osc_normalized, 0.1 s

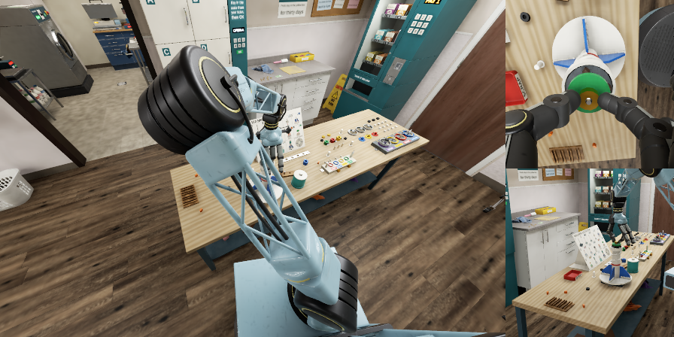R 624 25 290, -1 1 -100, -99 -12 1, 19, tips 0 -23 175, 30 100 174, 0 20 177, -30 101 173. Base. Camera 18 192 876, 67 -10 -73, -14 -99 0

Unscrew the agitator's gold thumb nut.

[0.000, 0.000, 0.000, 0.000, -0.001, 0.070, 0.95, 0.000, 0.000, 0.000, 0.000, 0.000, 0.000, 0.000, 0.000, 0.000, 0.000, -0.012, 0.005, 0.000, 0.000, 0.000]
